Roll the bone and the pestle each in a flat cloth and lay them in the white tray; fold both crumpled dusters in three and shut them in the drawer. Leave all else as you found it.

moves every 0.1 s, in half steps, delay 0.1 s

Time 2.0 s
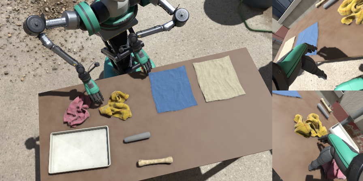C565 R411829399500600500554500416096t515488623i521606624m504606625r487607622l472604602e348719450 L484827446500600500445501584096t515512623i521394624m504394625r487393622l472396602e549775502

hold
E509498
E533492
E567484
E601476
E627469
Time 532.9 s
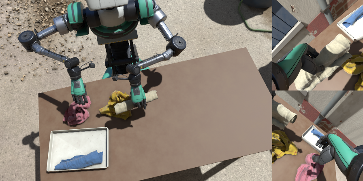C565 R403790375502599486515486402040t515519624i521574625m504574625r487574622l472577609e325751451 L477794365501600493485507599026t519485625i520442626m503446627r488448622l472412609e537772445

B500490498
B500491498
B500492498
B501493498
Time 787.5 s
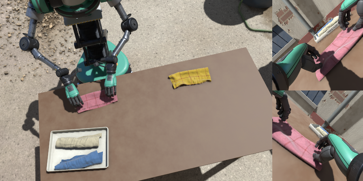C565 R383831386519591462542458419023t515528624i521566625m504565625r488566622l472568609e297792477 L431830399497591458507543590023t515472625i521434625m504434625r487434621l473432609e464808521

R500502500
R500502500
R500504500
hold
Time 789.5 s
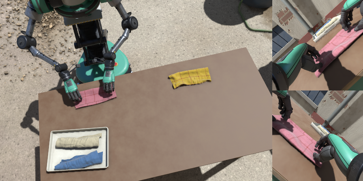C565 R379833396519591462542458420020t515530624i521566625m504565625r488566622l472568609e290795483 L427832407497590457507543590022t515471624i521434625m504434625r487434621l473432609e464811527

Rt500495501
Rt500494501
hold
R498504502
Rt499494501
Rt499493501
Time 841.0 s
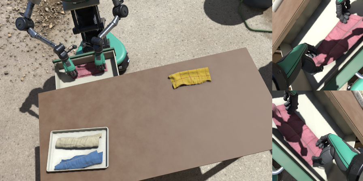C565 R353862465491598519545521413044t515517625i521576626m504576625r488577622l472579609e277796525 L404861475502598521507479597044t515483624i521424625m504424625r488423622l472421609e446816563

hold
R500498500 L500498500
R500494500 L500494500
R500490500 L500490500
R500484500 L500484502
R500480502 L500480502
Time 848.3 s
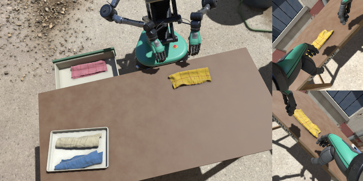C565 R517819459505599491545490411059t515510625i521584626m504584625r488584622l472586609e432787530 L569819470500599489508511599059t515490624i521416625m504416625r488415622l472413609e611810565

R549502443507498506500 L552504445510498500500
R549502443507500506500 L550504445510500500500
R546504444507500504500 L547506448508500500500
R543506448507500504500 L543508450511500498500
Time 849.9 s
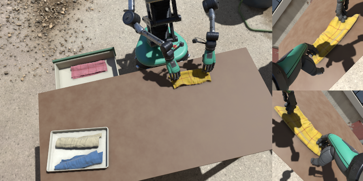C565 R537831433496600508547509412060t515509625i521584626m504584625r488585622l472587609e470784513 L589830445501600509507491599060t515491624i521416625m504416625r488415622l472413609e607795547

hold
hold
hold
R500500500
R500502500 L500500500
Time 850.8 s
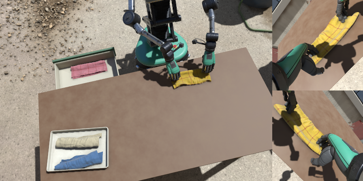C565 R537833433496600508547509412060t515509625i521584626m504584625r488585622l472587609e470785513 L590832445501600508507492599060t515491624i521416625m504416625r488415622l472413609e606796547

R500506502
R500504502 L500502500
hold
hold
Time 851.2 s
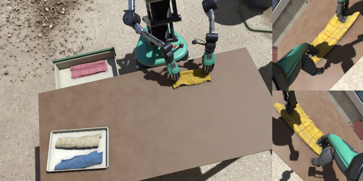C565 R537834433496600507547509412060t515509625i521584626m504584625r488585622l472587609e470785513 L589832445501600508507492599060t515491624i521416625m504416625r488415622l472413609e606796547

hold
R500500500
R500502500 L500502500
R500504500
R500506500 L500502500
R500506500 L500502500
Ri499500500m500501500 L500504500
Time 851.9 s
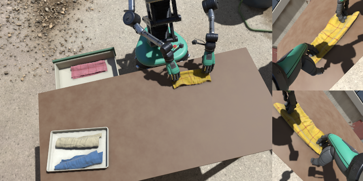C565 R537834433496600507547508412060t515509625i521584626m504584625r488585622l472587609e471785513 L589833445501600508507492599060t515491624i521416625m504416625r488415622l472413609e606796547

R500506502i499501500
L500504500
hold
R498508500 L500504500
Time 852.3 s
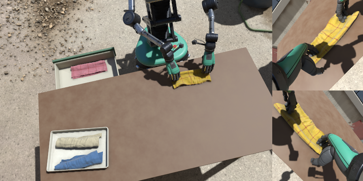C565 R537834433496600507547508412060t515509625i521584626m504584625r488585622l472587609e470785514 L589833445501600508507492599059t515491624i521416625m504416625r488415622l472413609e606796547

Rm501501501 L500506500
Lm500499501
hold
Ri500501499m500502500
hold
Ri501501500 Li499500500
hold
R499506504 L499506504
R498508508m500502501 L501506506
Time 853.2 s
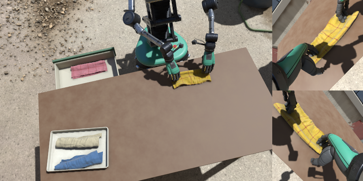C565 R537834433496600507547508412060t515509625i521584625m504584625r488585622l472587609e470786514 L589833445501600507507493599060t515491624i521416625m504416625r488415622l472413609e606797548

R497508514 L499506514
R496508520 L496506520i501500500
R495508524i500499500 L496506522
R495508525i500498500 L498506522
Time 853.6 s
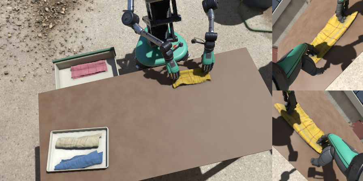C565 R537834436496600506547507412062t515509625i521586625m504586625r488585622l472587609e468787514 L589833448501600507507493599061t515491624i521415625m504415625r488415622l472413609e607798549

R493508525m500499500 L498506522
R493508525i500498500m500498500 L497506524i500501500
R495508525i500497501 L495506524
R495508524m500498501 L497506524m500501500
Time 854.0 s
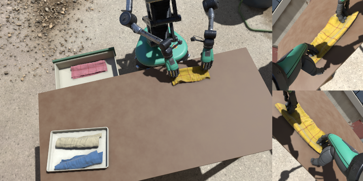C565 R536834440496600506547507412062t515509625i521586625m504586625r488585622l472587609e464789516 L588833452501600507507493599061t515491624i521415625m504414625r488415622l472413609e609801553

R495508524 L498506522
R493508525 L498506522i500501500
R493508525i500497500m501498500 L496506522m500501500
R493508525 L495506524
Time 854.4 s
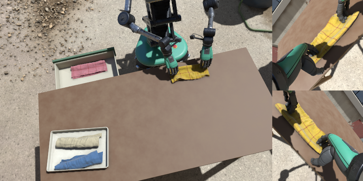C565 R535834445496600506547507412061t515509625i521585626m504585626r488585622l472587609e461790517 L587833456501600507507493599061t515491624i521415625m504415625r488415622l472413609e610803556

R493508525i500498499 L495506524i500502500
R493508523m500499500 L498506522
R496508520 L498506518
R497508514i499499500 L499506514m501501501
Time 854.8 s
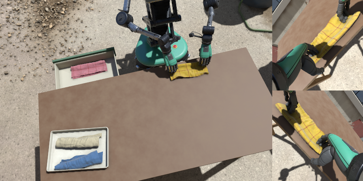C565 R534834449496600506547507412060t515509625i521584625m504584625r488585622l472587609e458791519 L587833460501600507507493599060t515491624i521416625m504415625r488415622l472413609e611805559

hold
R497508504
hold
Rm500501500
Lm500501500
Ri500499500
Li499500500
R497506504502500500500i501499501 L500506502m499500500
R496506507500500500500 L499506506500500500500i499500501
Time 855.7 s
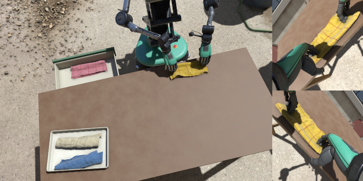C565 R534834450496600506547507412060t515509625i521584625m504584625r488585622l472587609e457792520 L586833461501600507507493599059t515491624i521416625m505416625r488415622l472413609e612806560

R496506509498500498500 L498506510498500502500i500500501
R495510513493500496500 L499508514492500500500m500500501
R494512517487500493500i500498500 L499510516485500501500
R494514519480500490500i500497500 L498512520477500501500
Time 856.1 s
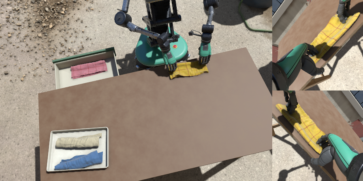C565 R533835452499600503547504412061t515509625i521585626m504585625r488585622l472587609e454793521 L586833462500600504507496600061t515491624i520415626m504416625r488415622l472413609e613807563

R494516519474500487500m500499501 L498514520471500502500
R494516519473500484500 L498514520469500504500i501501499
R494514519473500484500 L498514520469500504500
R494516517473500484500i500498499 L498514518469500504500m501502499
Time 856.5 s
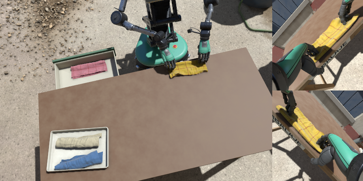C565 R533836454507599486546484413061t515509625i521584626m504585626r488585622l472587609e446797528 L586835465499599485507515599060t515491624i521416626m504415626r488415622l472413609e615812574

R497516516471500484500 L498514518467500501500
R497516516471500484500 L499514516467500501500
R497516516471500484500m500498499 L497514516467500503500
R497516516471500484500 L497514514467500503500
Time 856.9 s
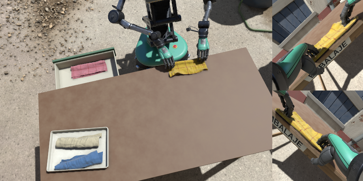C565 R532839457518593467543462418060t515509625i521583625m504585626r488585622l472587609e441802538 L585837468497593463507537593060t515491624i521416625m504416625r488415622l472413609e615816587

R497516514471500484500i499500500 L497516514467500503500
R498516512471500484500 L498514512467500501500
R498516510471500484500i500501501 L498516510467500501500
R500516510470500486500 L498514510465498503500i499500500m499501500
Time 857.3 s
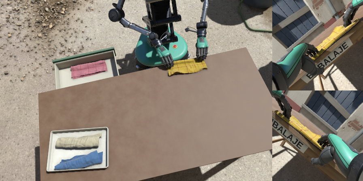C565 R532841458528581449538442428060t515509625i521583625m504584625r488585622l472587609e440810550 L585840469495582443506557582060t515491624i521416625m505416625r488415622l472413609e611820599

R500514510472502486500 L498514508469498502500
R498514508478502489500 L497512505475500501500
R497512504485500493500 L499510504484500501500
L500506502
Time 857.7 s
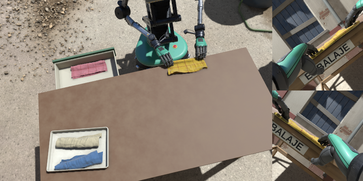C565 R533843460535568435531426440061t515509625i521585626m504584625r488585622l472587609e451821567 L584841470495568427505573568060t515491624i521415625m504416625r488415622l472413609e600823605

Ri500498500
Ri500497499 Li501501500
Lm501502501
Rt500502500i500498500m500497500r500498500l500497500 Lt500497500i500503500m501503500r500502500l500501500
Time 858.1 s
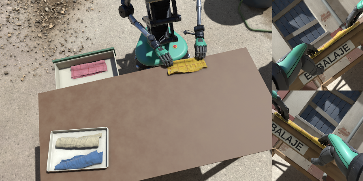C565 R532843460536565433531424443061t515509625i521585625m504585625r488585622l472587609e456823571 L584842470495565424504576565061t515491624i521415625m504415625r488415622l472413609e598824606

R502500500t500505500i500494500m500495500r500495500l500494500 L500500498500500500500t500494500i500506500m500505500r500505500l500504500
R502498498l500494500 L501498496m500505500
R503498496500502500500t500504500m500495500r500495500l500494500 L501496494t500495500i500505500m500505500r500505500l500504500
R503498496t500504500i500495500m500495500r500495500l500494500 L501496496t500496500i500505500m500505500r500505500l500504500
R503496496t500504500i500495500m500495500r500495500l500494500 L501496496500500500500i500505500m500505500r500505500
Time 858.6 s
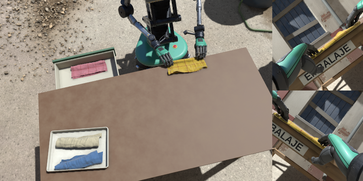C565 R533843459536565433530424443053t515513625i521582625m504581625r488580622l472580609e456823571 L584841470495565424505576565051t515485624i521419625m504419625r488420622l472418610e598824606

Rt500504500i500495500m500495500r500495500l500494500 L499496496t500497500i500505500m500505500r500505500l500504500
R502496498t500504500i500495500m500495500r500495500l500494500 L499496496t500497500i500505500m500505500r500505500l500504500
R502496498t500504500i500495500m500495500r500495500l500494500 L498496498t500497500i500505500m500505500r500505500
R502496498t500504500i500495500m500495500r500495500l500495500 L500496498t500497500i500505500m500506500r500505500l500504500
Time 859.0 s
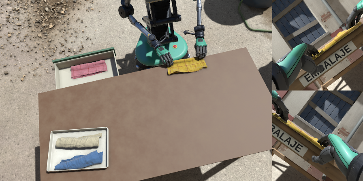C565 R533842459535565433530424443045t515518625i521578625m504577625r488574622l472572609e456823570 L584840469495565424505576565043t515481624i521424625m504423626r488425622l472423610e598824605

R502496498t500504500i500495500m500495500r500495500l500495500 L500496498t500497500i500505500m500506500r500505500l500504500
R502496500t500505500i500495500m500494500r500495500l501495500 L498496500t500497500i500505500m500506499r500505500l501504500
R500496500t500505500i500495500m500494500r500494500l501495500 L498496500t500497500i500505500m500506499r500506500l501505500
R500496500t500505500i500495500m500494500r500494500l500495500 L498496500t500496500i500505500m500506499r500506500l500505500
